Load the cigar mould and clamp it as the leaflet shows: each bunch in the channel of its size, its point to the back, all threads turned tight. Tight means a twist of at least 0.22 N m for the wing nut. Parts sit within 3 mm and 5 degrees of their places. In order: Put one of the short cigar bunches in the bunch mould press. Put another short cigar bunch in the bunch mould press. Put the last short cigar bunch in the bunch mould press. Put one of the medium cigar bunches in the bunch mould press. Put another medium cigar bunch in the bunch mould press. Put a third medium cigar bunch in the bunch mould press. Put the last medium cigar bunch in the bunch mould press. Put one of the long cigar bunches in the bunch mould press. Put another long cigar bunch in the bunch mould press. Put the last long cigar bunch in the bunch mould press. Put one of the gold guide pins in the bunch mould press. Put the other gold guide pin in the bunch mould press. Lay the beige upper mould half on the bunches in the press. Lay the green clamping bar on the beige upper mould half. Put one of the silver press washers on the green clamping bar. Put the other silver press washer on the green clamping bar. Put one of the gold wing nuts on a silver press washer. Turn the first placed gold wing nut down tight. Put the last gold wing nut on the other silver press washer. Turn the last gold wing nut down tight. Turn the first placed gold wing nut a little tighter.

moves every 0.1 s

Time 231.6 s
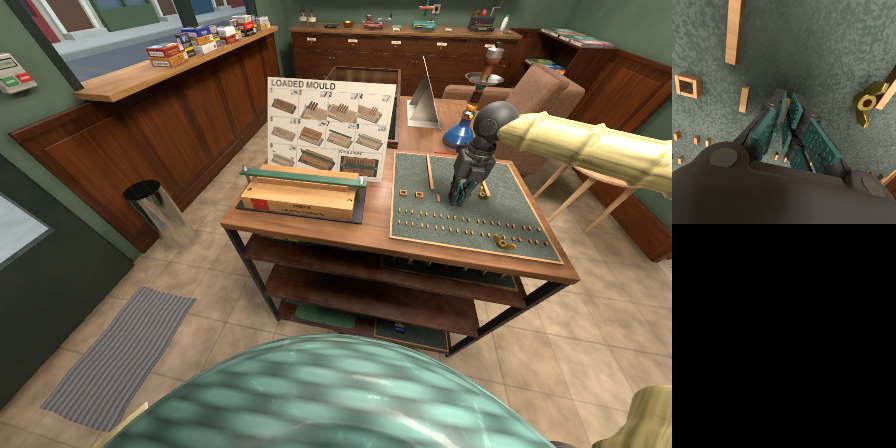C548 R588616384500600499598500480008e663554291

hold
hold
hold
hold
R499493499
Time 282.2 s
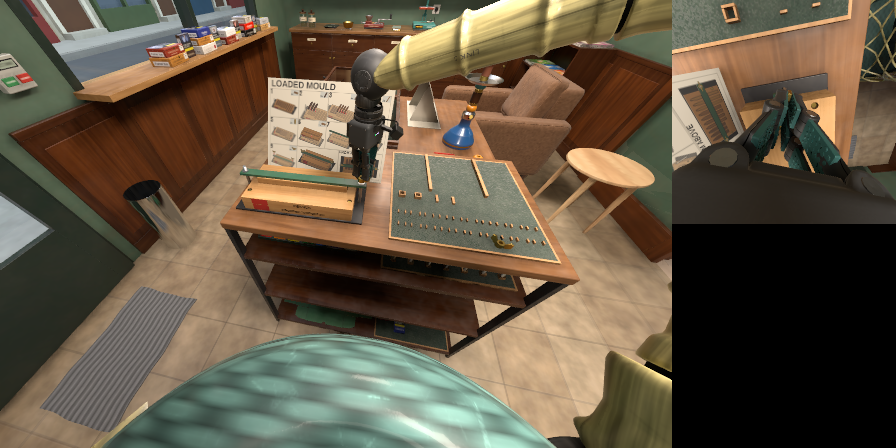C548 R514592384500600500431500427004e603492316

R498500499500555500500
R498501499500555500500e472472485
R498501499500554500540
R498501499500554499540
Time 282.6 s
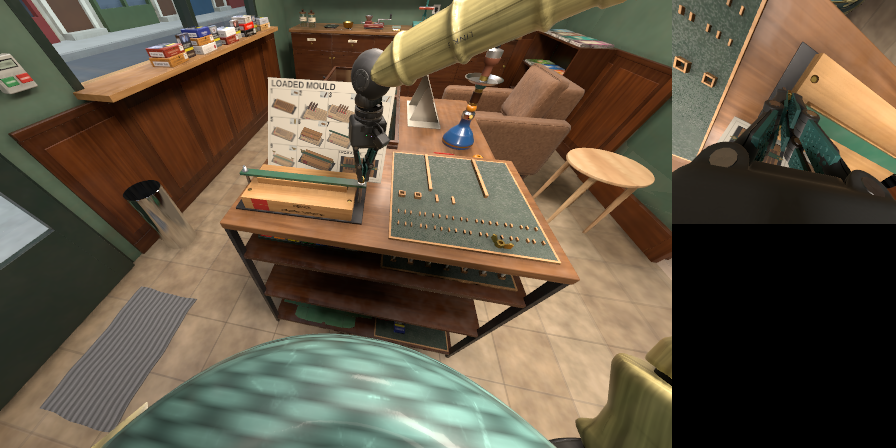C548 R514592384500600500400499492004e591480311

R498501499500534499540
R500499500500491500540
R501499500500457500523e525518510
R503500501500446500500
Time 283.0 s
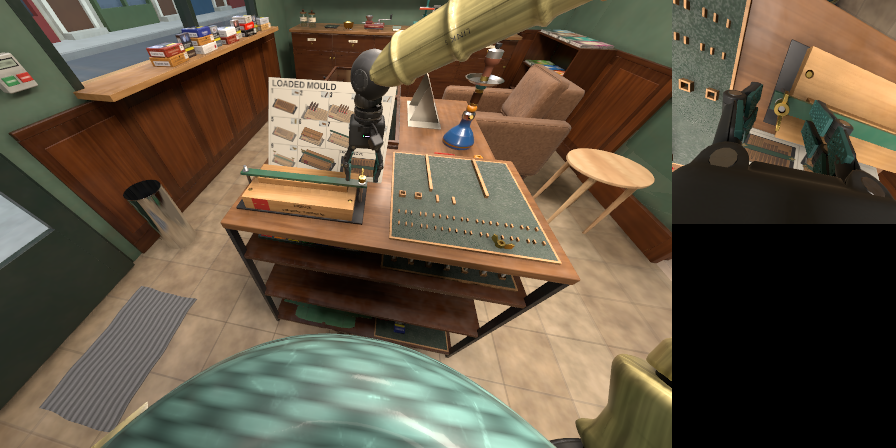C548 R514592384500600499401500511063e592481311

R500500500500445500500
R499500500500446500500
R500500500500446500500
R500500501500446500500e520525511
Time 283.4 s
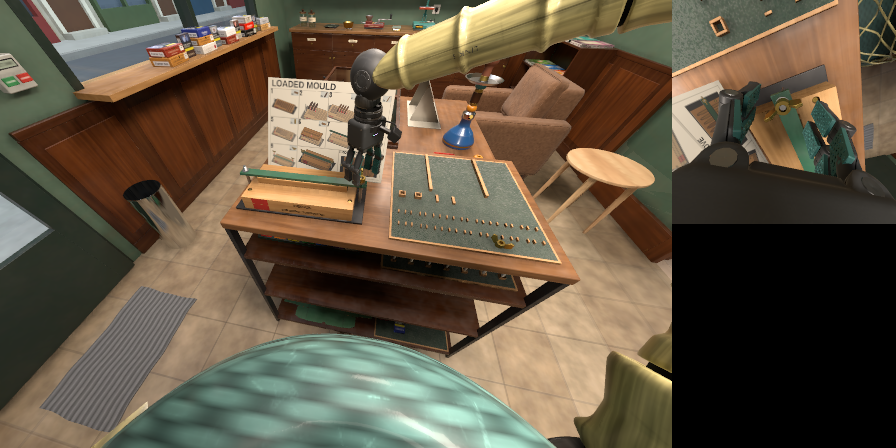C548 R513592384500600500426500433068e603493317

R499500500500446500500
R500500500499446500500
R501501500499446500500
R500501500500446500500
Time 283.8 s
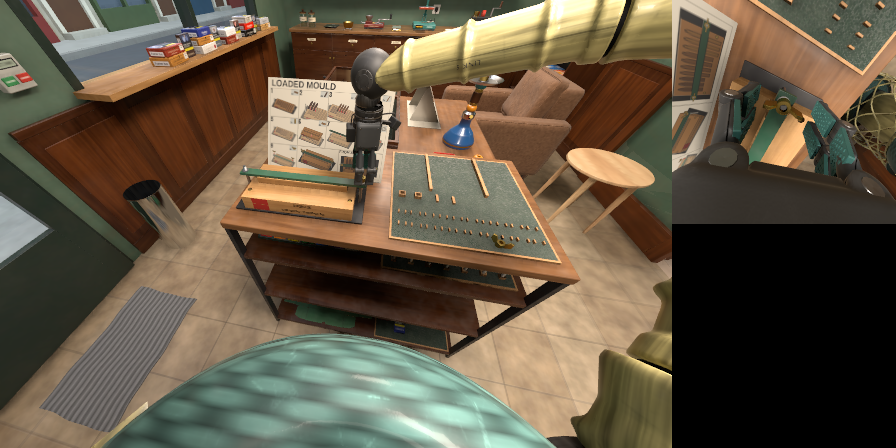C548 R514592384500600500500500400068e611504321

R499500500500447500460
R499499500500448500460
R500500500500448500460
R500501500499448500460
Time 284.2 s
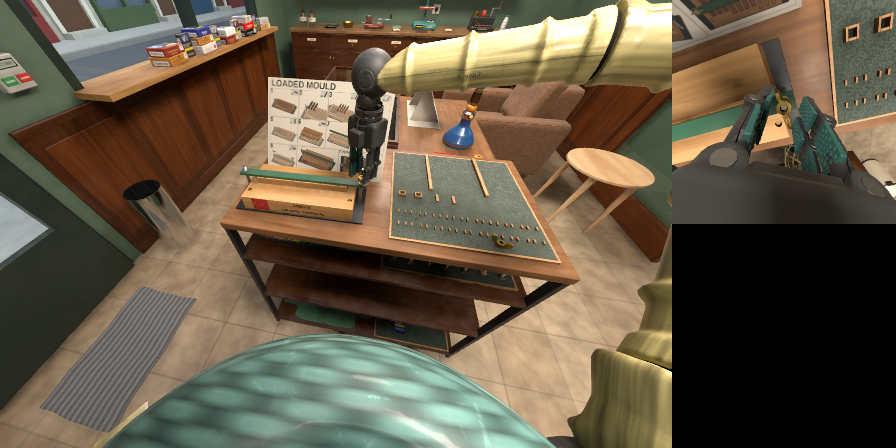C548 R513592384500600500579500439026e616513325

R500501500500454500474
R500500499500475500500
R500500499
hold
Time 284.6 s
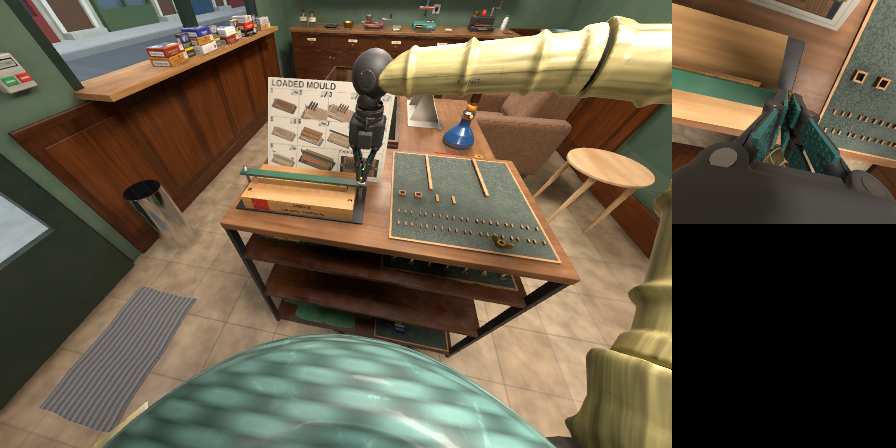C548 R513592384499600500597500477004e618518326

R500500499500500499500
hold
hold
R500500499500523500500
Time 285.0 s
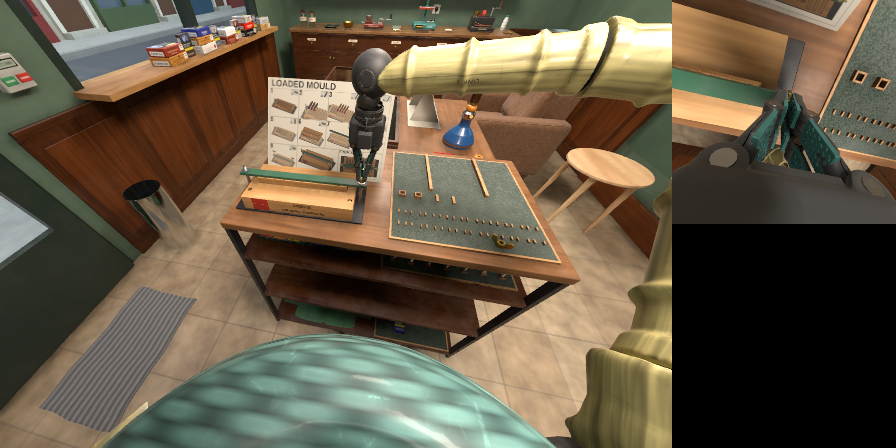C548 R513592384500600500597500477004e618518327

R500500499500545500500
R499500499500552500500
R499500499500553500500
R499500499500554500500e488474491
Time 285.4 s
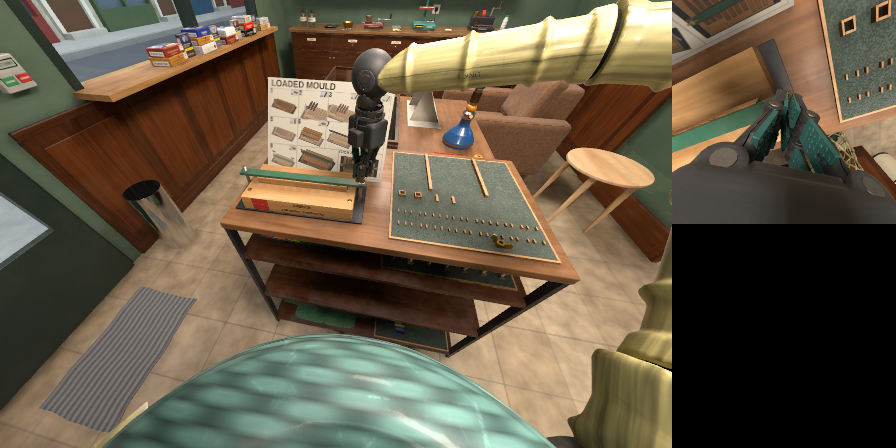C548 R513592384499600500558500418004e615511324

R499500499500554500500
R499500499500555500500
R499500499500555500500
R499500499500555500500
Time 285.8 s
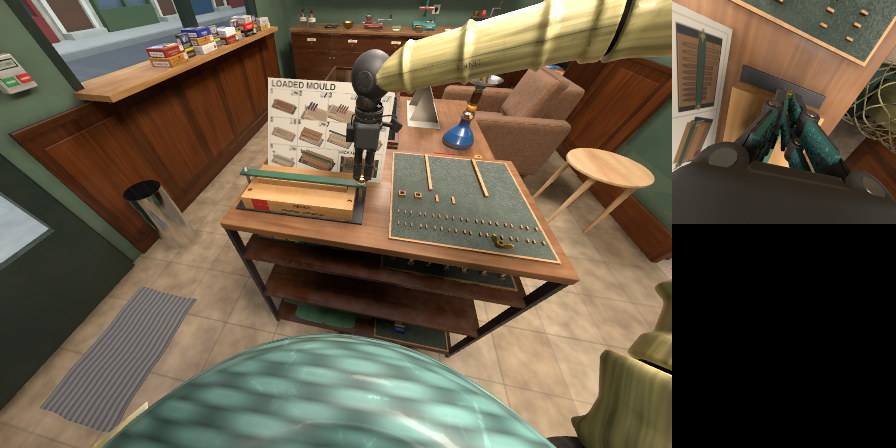C548 R514592384500600500489500401004e609500320

R499500499500555500500e480473488
R499500499500555500500
R498500499500555500500
R498500499500555500500e473472487
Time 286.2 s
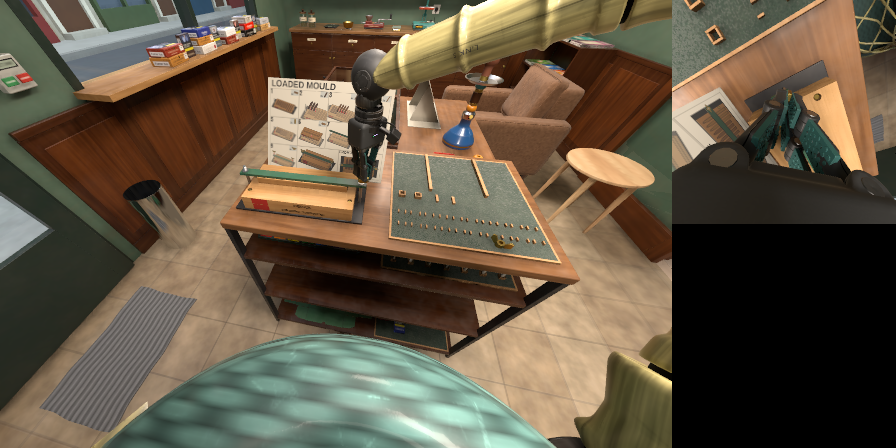C548 R514592384500600500413500450004e600489315

R498501499500555500540
R498501499500555500540
R499500500500551499540e467474485
R501498500500517499534
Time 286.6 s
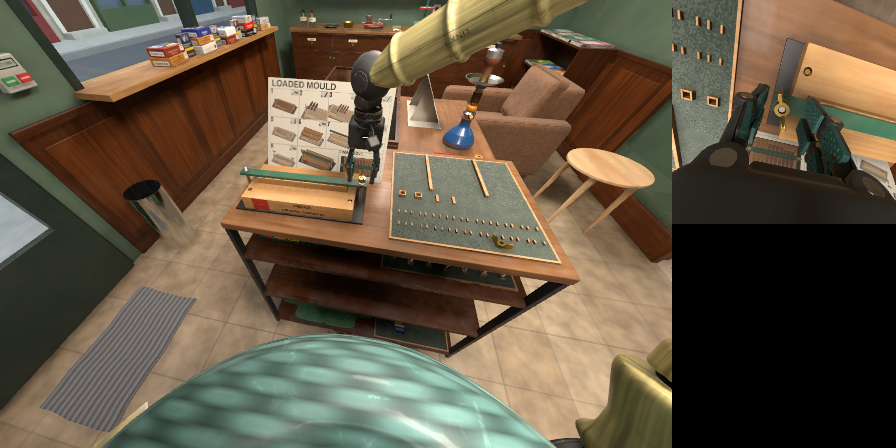C548 R513593384500600499404500529052e587477309

R500498500500474500500
R501500501500451501500
R502501501500445500500
R500500500500445500500e526525513
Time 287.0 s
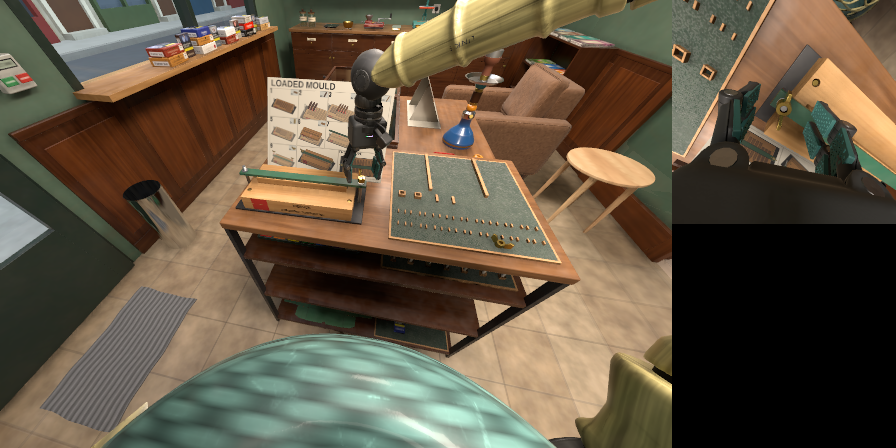C548 R513592384500600500404500471068e597486313

R499500500500446500500
R500501500500446500500
R501501500500446500500
R500500500500446500500
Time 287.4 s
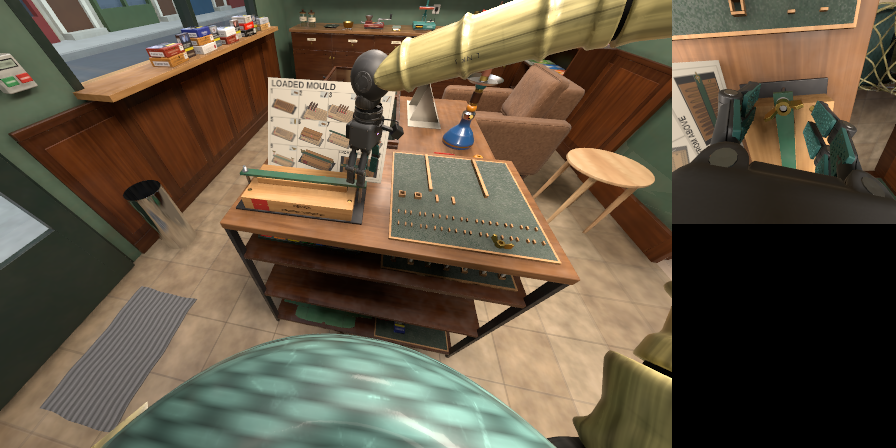C548 R514592384500600500457500410068e607497318

R499499500500445500500
R499500500500446500500
R500501500500446500460
R500500500499447500460
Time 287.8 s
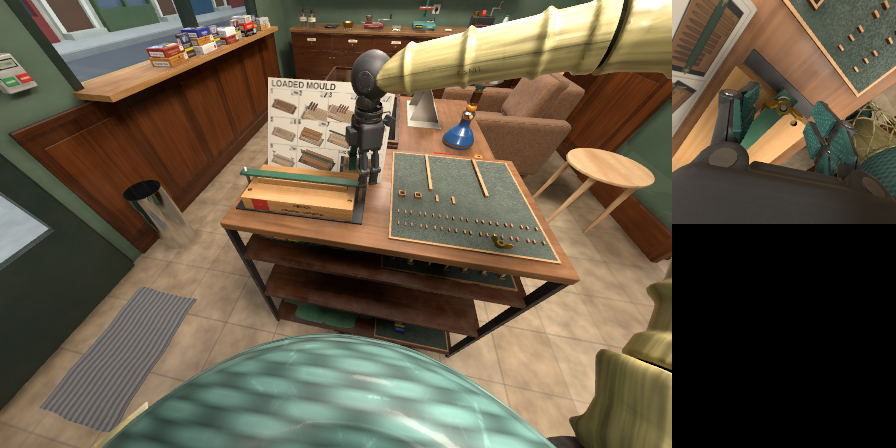C548 R513592384500600500538500408066e614508323

R500500500499448500460
R500501500500448499490
R500501499500449500490
R500501500500476500461
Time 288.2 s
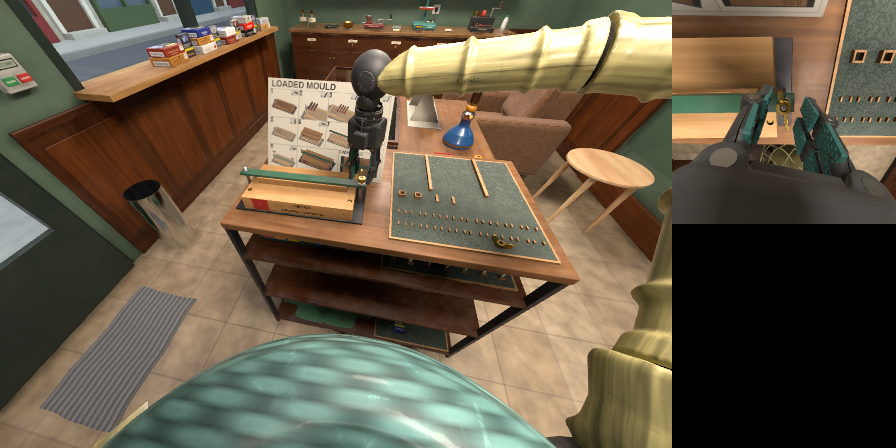C548 R514592384500600500593500462038e618517326

R499500500500518500500
R498499499500544500500
R499499498500552500500
R499499498500553500500
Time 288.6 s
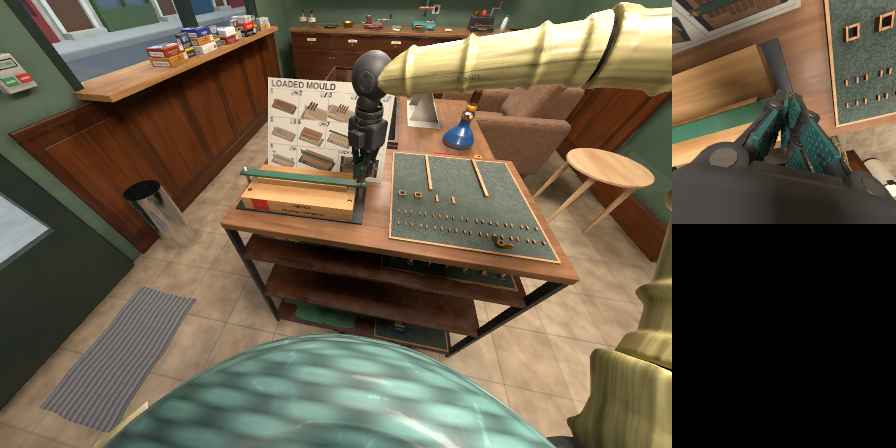C548 R514593384500600500564500424004e615512325

R499499499500554500500
R498499499500555500500e485473490
R498499499500556500500
R498499499500556500500
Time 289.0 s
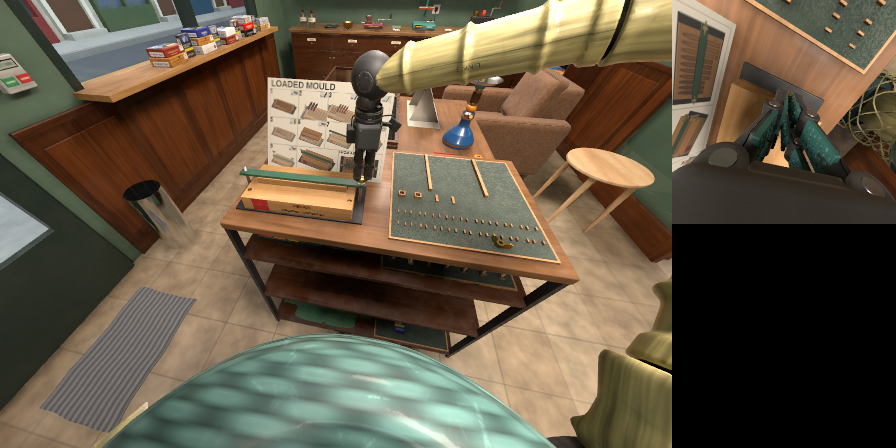C548 R514593384500600500498500400004e610502321

R498499499500555500500
R498499499500554500500
R498499500500554500500e477472488
R498499500500555500500
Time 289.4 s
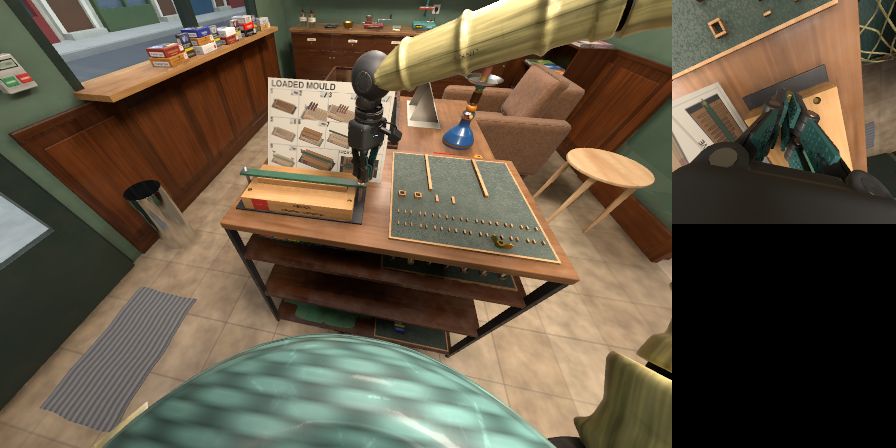C548 R514593384500600500418499442004e602491316

R498499500500556500500
R498500500500555500540
R498500500500555499540e465472485
R498499500500534499540
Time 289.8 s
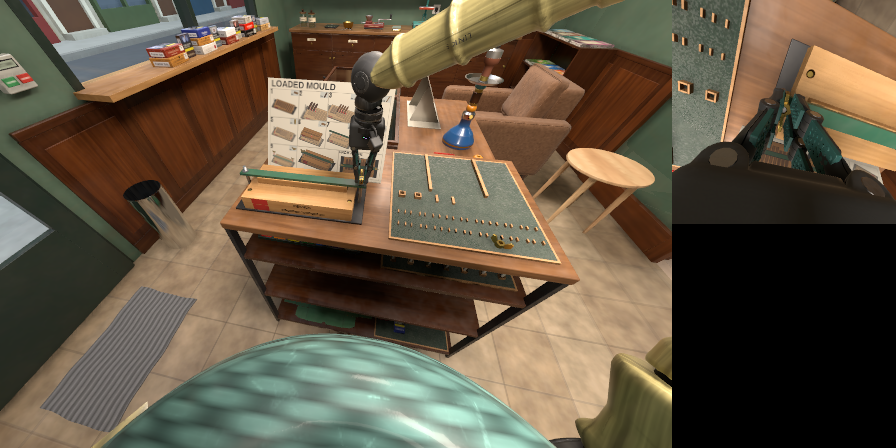C548 R513593384500600499403500523022e589479310

R499498500500490500540
R502500500500457500523
R503502501500446500500
R500500500500446500500e527526513
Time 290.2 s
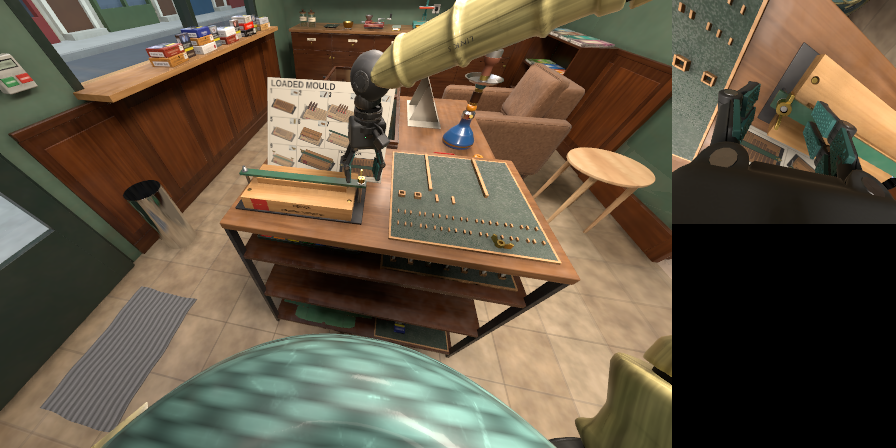C548 R513593384500600500402500479068e596485313

R499499499500446500500
R500500500500445500500
R501501501500445500500
R500500501500446500500
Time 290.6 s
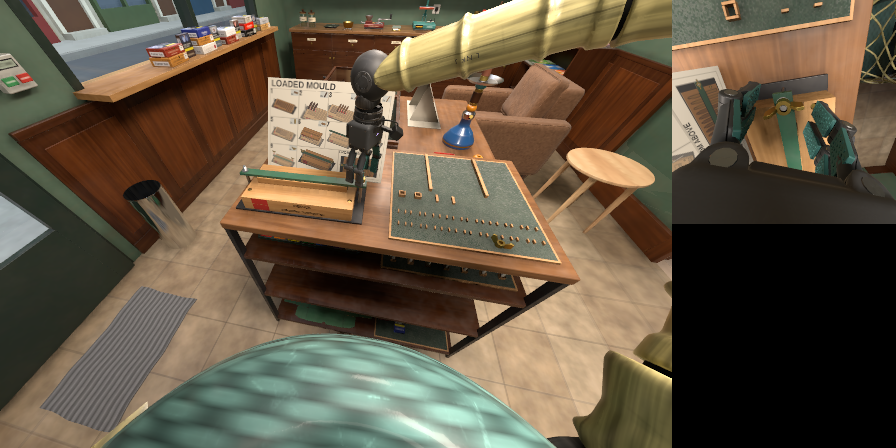C548 R513592384500600500441500419068e607497319

R499500500500446500500
R500500500500446500500
R500501500500446500500
R500500500500446500460
